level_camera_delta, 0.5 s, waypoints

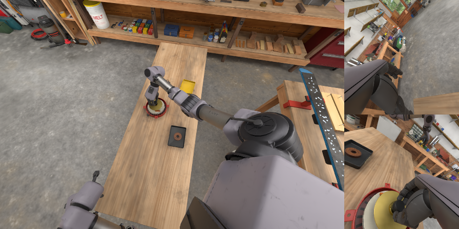R -128 736 436, -1 100 0, -48 0 -88, 23, tips 16 27 124, 22 66 126, 5 65 125, -11 40 66, -27 37 60. L -406 671 -144, -4 97 -23, 97 9 21, 96, tips 15 12 123, 26 -105 124, 5 -106 125, -16 -106 122, -40 -102 103. Base. Camera 831, 0 91 41, 100 0 0

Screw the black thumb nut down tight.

R502502498500611500482t502523491i499486495m500489495r500500495l500501497 L501501499500500500500t500500500 B500500500
